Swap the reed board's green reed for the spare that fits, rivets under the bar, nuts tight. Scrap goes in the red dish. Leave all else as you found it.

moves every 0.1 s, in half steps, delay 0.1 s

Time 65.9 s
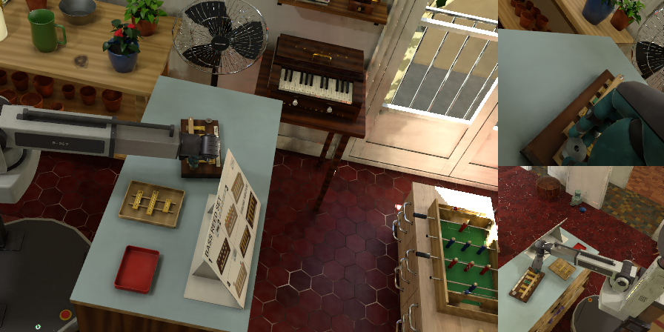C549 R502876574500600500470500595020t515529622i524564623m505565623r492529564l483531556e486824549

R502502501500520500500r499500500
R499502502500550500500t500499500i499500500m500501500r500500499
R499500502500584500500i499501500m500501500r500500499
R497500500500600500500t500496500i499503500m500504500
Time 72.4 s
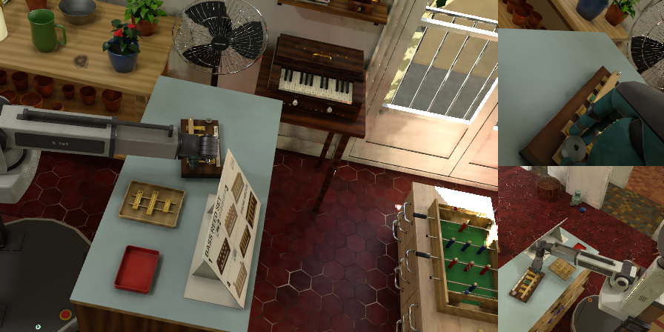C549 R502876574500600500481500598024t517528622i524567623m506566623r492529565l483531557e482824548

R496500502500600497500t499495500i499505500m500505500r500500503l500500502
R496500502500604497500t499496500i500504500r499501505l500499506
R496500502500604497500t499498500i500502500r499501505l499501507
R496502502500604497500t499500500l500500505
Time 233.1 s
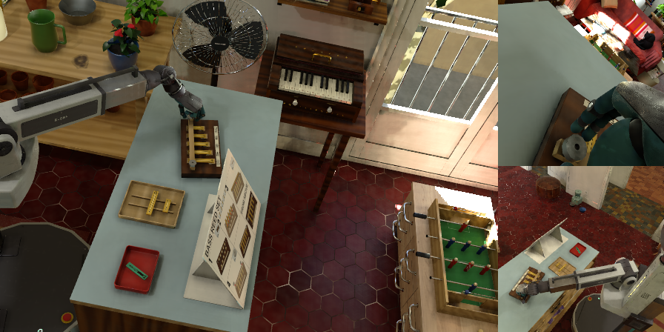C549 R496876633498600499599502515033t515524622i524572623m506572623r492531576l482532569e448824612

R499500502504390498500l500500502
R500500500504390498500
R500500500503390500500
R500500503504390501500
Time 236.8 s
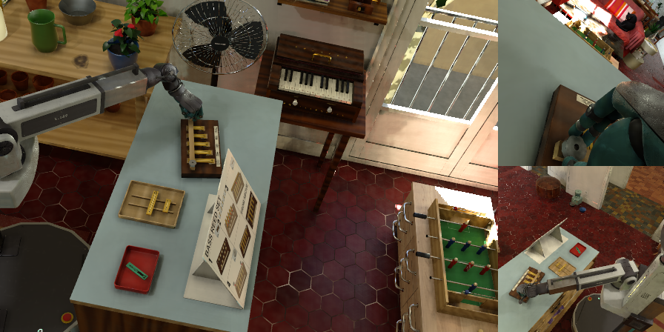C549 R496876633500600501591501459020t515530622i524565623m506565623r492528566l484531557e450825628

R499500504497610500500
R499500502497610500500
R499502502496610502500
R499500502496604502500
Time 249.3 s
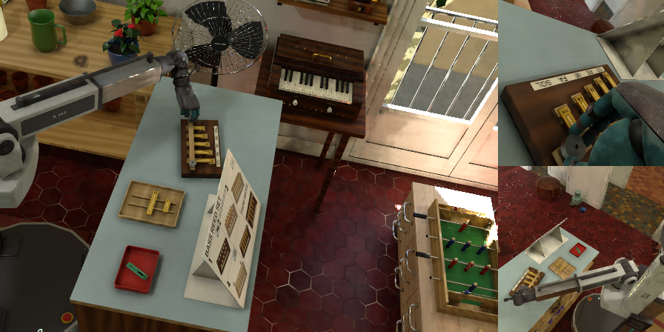C549 R496877633500600500552500415020t514530621i524566623m506564622r492528564l483531557e458825640

R500502503500518500500
R502502504500540500500
R502500504500568500500
R503500503499590502500
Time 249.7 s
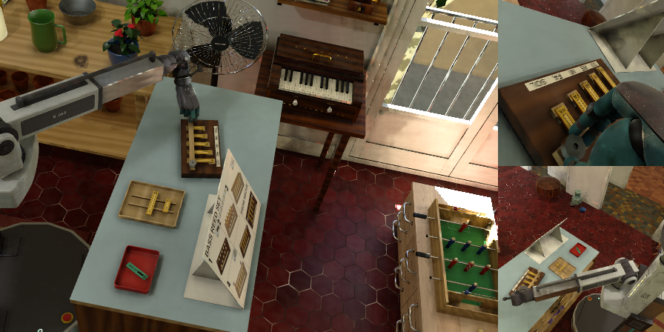C549 R496877633500600500535500406020t513531621i524566623m506564622r492528564l483531557e464825644

R502500501499570502500
R497500500499532502500m499491497
Rt503514496i498494499
Rt502516494i498493498m499489496
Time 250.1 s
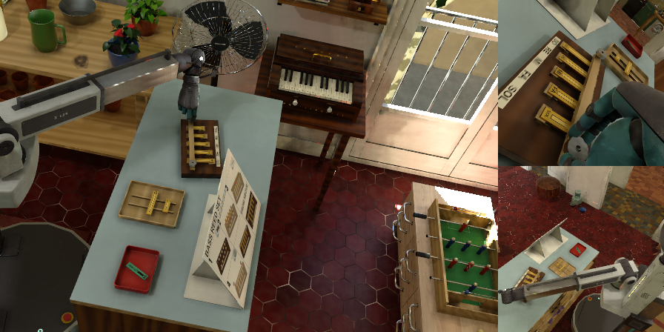C549 R497877633501600500497500400019t520531621i524563622m506566623r492528564l483531557e473825646

Rt501514495i498494498m500491497
Rt501506498i499498499m500497499r500500499
Rt501500500i500501500m500501500r500500499l500500499
Rr499500500l499500500
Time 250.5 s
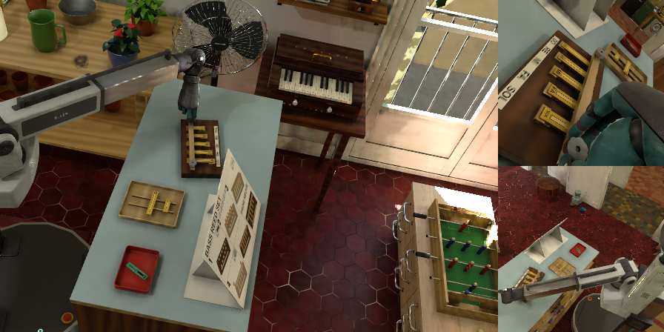C549 R497876633500600500497500400021t520529622i524565622m506566623r492528564l483531556e473825646

Rt500500499i501500500m500501500r499500500l500500501
Rt499500499i500501500m500502500r500500501l501500501
Rt499499500i500501500m500503500r501500500l501500500
Rt498494500i499506500m500506500r500500502l500500502
Rt496493500i499506500r500501506l501499506
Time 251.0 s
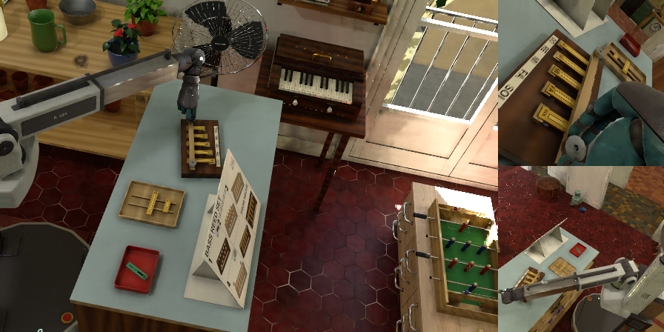C549 R496876633500600500497500400026t520527621i524567623m506569623r492528565l483531557e473825646

Rt496495500l500500506
Ri500502500l500501509
Ri500501500r500501503
Rr500501503
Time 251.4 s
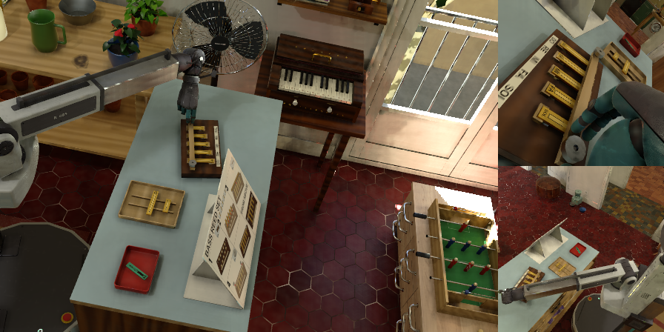C549 R496876633500600500497500400037t516521621i524573623m506573623r492529572l482531565e473825646

R499486502500492500500r500501503l500501504
R499470502500480500500r499501503
R500470484500456500500r499501503
R502480463500432500500l500501502
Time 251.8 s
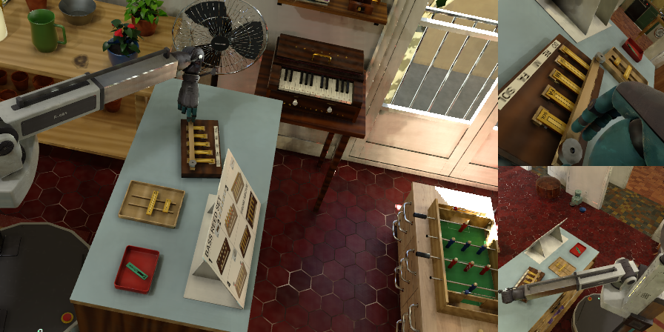C549 R497872633500600500507500400037t516521621i524573623m506573623r491531577l482532569e469821644

R503490446500414500500
R503496436500406500500
R503500436500404500500
R502502440501404498500
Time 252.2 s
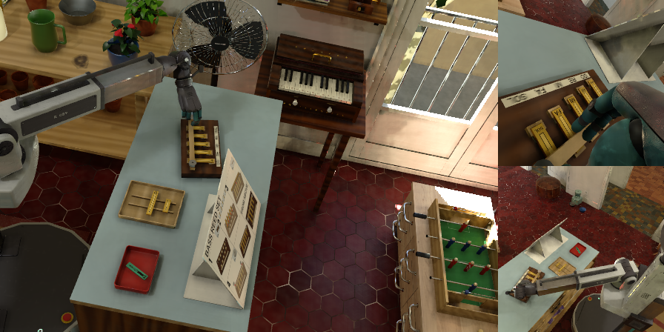C549 R498870621498600500563501422037t516521621i524573623m506573623r491531578l482532570e455819623

R504502441500404497500
R502502443501404498500
R502500443501402498500
R502500443501404498500
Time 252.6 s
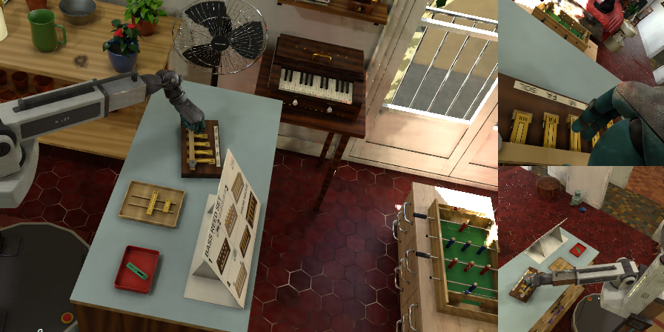C549 R499871609498600499598502481037t516521621i524573623m506573623r491531578l482532570e448819596

R504500441501404498500
R504502444503404500500
R505502443503404500500
R505500443503404500500
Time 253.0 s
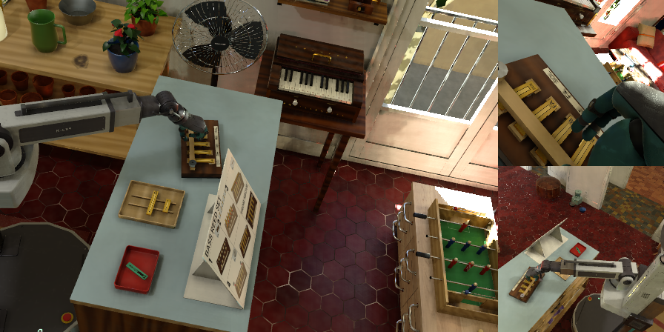C549 R500871597499600498588502548037t516521621i524573623m506573623r491531578l482532570e454819571

R505500443503404500500
R506500445504404501500
R506502445503402503500
R506502445502404501500
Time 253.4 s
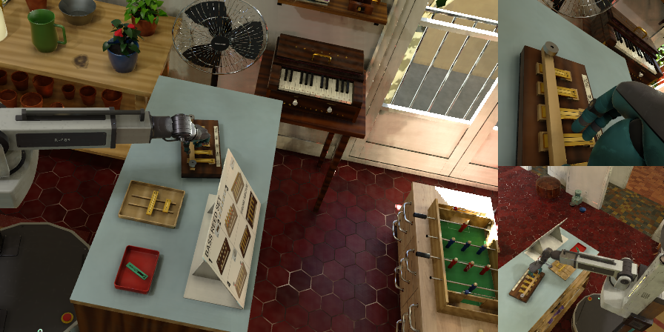C549 R501871585501600499537501593037t516521621i524573623m506573623r491531578l482532570e470819554

R505500450502414501500
R503500458500428503500
R500500474500454503500
R499500492
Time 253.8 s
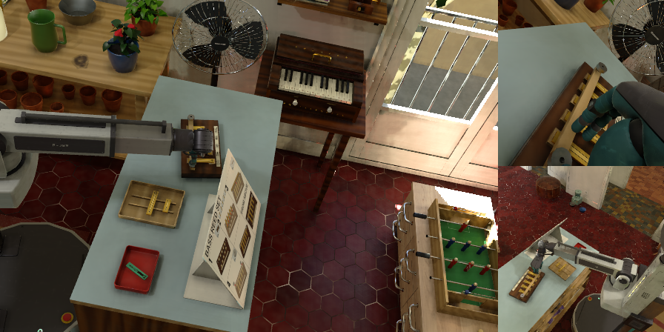C549 R502871575501600500480500598037t516521621i524573623m506573623r491531578l482532570e484819548

hold
R499500502499500502500
R499502502i500501500m500499500
R499512502m501500500
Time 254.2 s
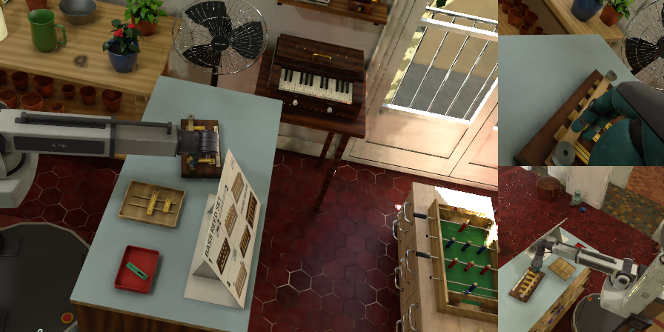C549 R502871574500600500477500597037t516521621i524573623m506573623r491531578l482532570e485819548

R499522502t500506499i500498500m500497499r500499498l501500500
R499526502t499501500i500499500m500499500r500500499l501500501
R499526502t500502500m500498500
R496518502t500508499i500496500m500495499r500499497l501500498
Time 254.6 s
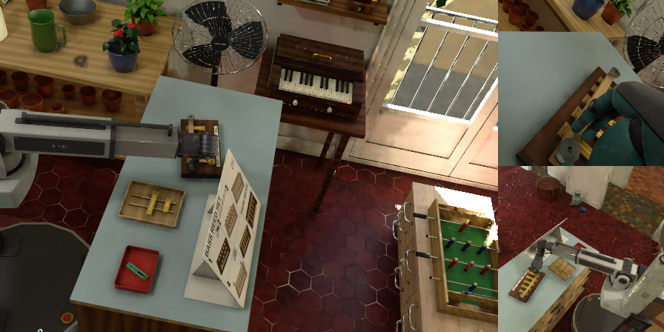C549 R502875574500600500477500597033t515524621i524572623m506571622r491531578l482532570e485823548

Rt500500501i500499500m500500501r500500499l500500501
R499502502t500498501m500502501
Rr500500501
Rm500501500
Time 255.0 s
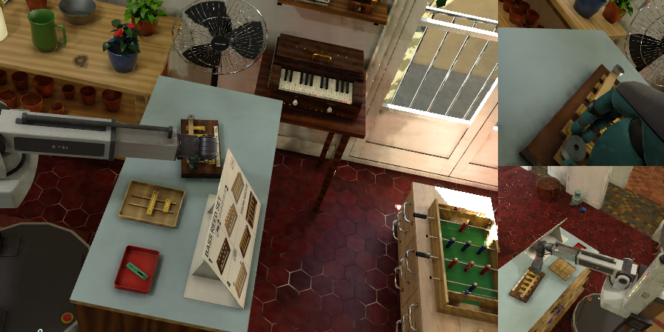C549 R502877574500600500477500597031t515525622i524571623m506571623r491531578l481532570e485824548

hold
Rt500503500i500499500m500496500
Rt500505500i500495500m500494500
R497500503500502500500t500505500i500492500
Rt500505500i500492500m500494500
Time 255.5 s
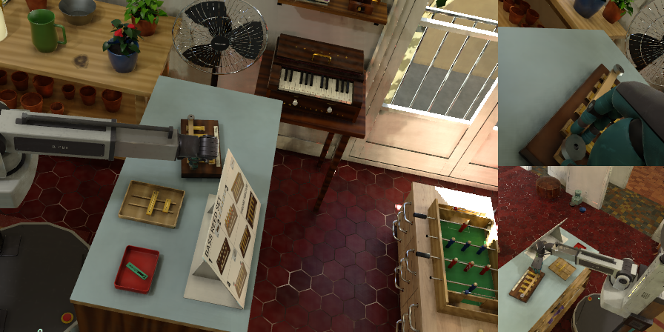C549 R502876574500600500477500597024t515528622i524567623m506566623r491531579l481532571e485824548

R497502503500504500500t499500500i500501500m500497500
R499502502500508500500t501507498i499499500m500497499r500500498l501500499
R497502500500514500500t502514495i499496498m500495497r500499496l502500497
R497500500500526500500t501511497i499495499m500496498l502499496
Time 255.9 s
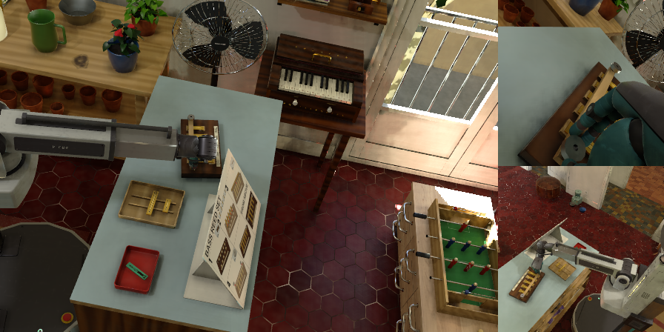C549 R502877574499600500483500599022t515529622i523566623m506565623r491531577l482532569e484824547

R499500502498544499500t502511497m500495498r500499496l502499496
R497500503498568499500i499495499m499494498r500499496l502499496
R496500502500584497500t504513496i499494499m499493498r500499496l501500496
R496500502500592497500t505515495i499493498m500493497r500499496l501499496
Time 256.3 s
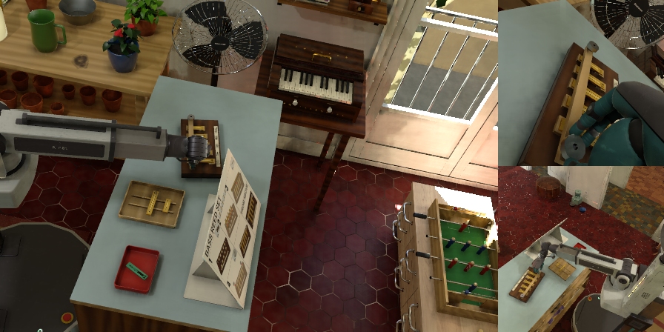C549 R502877574500600500527501596020t513530622i523566623m506564623r491530573l483530564e472824546

R496502502498594499500t505517494i499492498m500493497r500499496l501500496
R495502503498594499500r500499496l501500497
R495500503500592497500t506517494r500499496l501500498
R496500505500592497500t506516494r500499496l500500498
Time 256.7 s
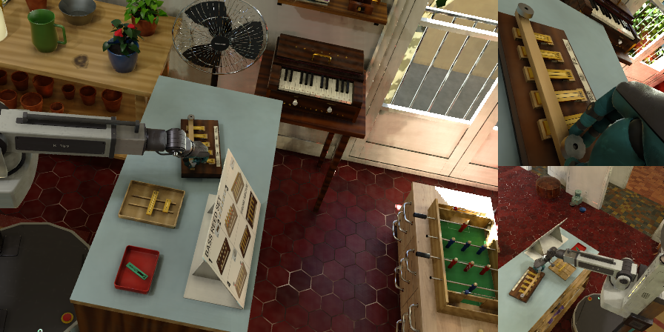C549 R502877573499600500581501559019t512530621i524566623m506563622r492529569l484530559e456823552

R498500506500580497500
R498500506500546497500t507516494r500500496l500501499
hold
hold
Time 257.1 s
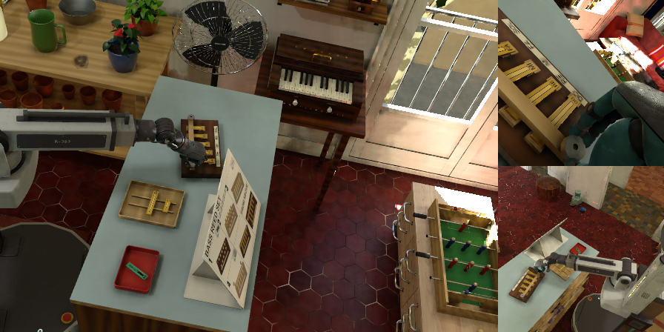C549 R502877574500600501597500526019t512530621i524565623m506563622r492528566l483531557e450824559

R499500504498522499500
R498500506497546500500t509517494r500501498
R498500506499568502500
R498500506500582500500
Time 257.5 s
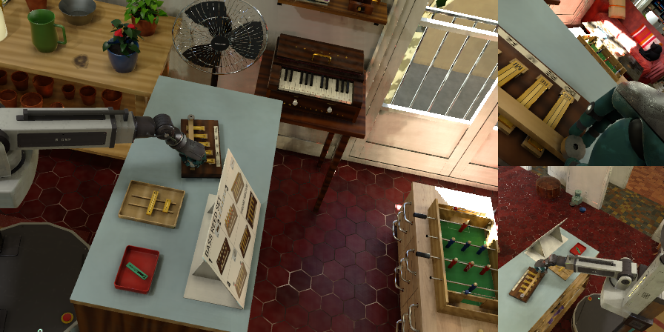C549 R502877574499600500600501498020t513530621i524565623m506563622r492529565l483531557e448824565

R498500506498590499500
R498500506497586497500
R499500504496556499500
R500500503497524500500
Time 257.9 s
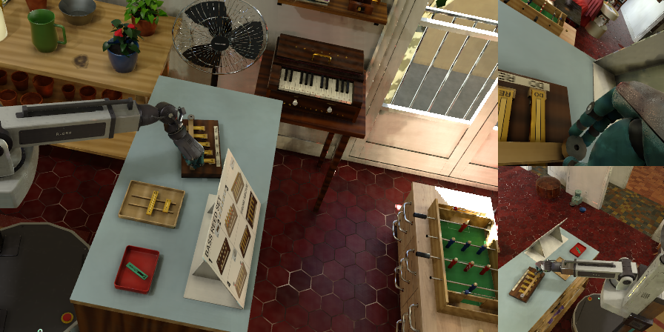C549 R501877574500600500584500446020t514530621i524565622m506565623r492529565l483531557e451824578

hold
hold
R499500502500522500500
R499500502500546500500
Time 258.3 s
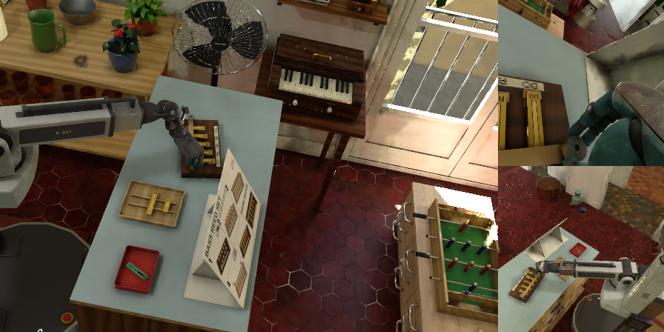C549 R502877574500600500580500440020t515530621i524565622m506565623r492529565l483531557e452824580

R500500503500570500500
R499500502499584502500
R499500502497590500500
R499500502497586500500
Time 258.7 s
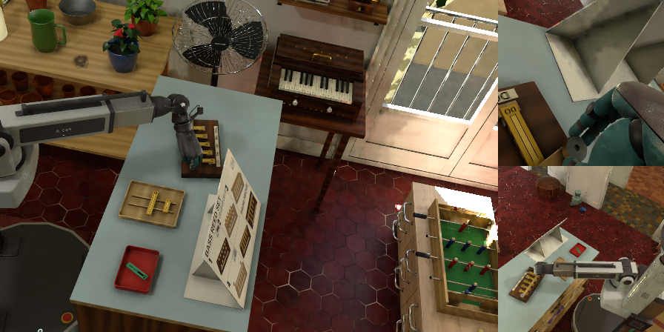C549 R502877574501600501537500407020t514530621i524565622m506565623r492529565l483531557e463824590

R499500502499556502500t509517494m499490496r500500498l501500500
hold
Rt506514495i498495499m500493497
Rt504516494m500492497
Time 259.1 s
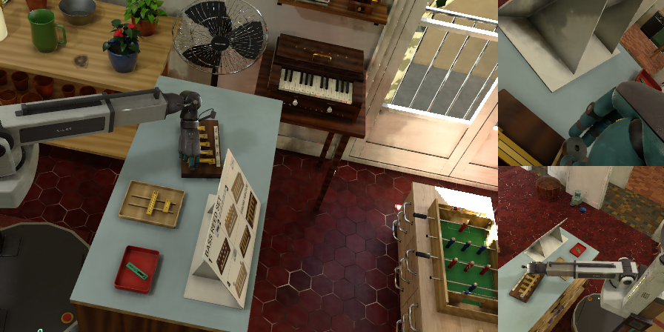C549 R502877574500600500514500401020t517530621i523565623m506565623r492529564l483531556e470824593

Rt503513496i499495499m500494498
Rt501504499i500498499m500498499r500500499
R499500502500498500500t500499500i501500500m499500500r500500501
R499500502500492500500m500501500r499500500
R499502502500482500500t501499500i500501500r500500499
R496502502500448500500i500501500m500501500r500500499
